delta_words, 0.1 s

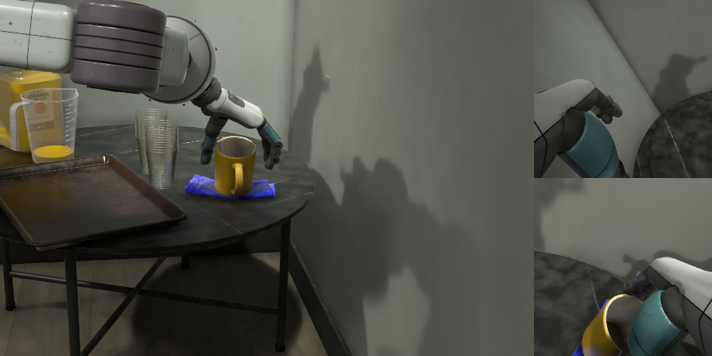R -42 512 1548, -4 96 27, 99 1 12, 110, tips 22 -7 153, 30 123 154, 6 123 155. L -424 145 1778, 10 99 10, -71 14 -69, 119, tips 21 14 152, 30 -130 154, 6 -130 154. Camera 1001, 1 34 94, 100 -4 0

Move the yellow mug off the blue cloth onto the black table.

R right 1 down 11 away 3 tipaway 0 open 1t500499500i499500500m500500500 L right 0
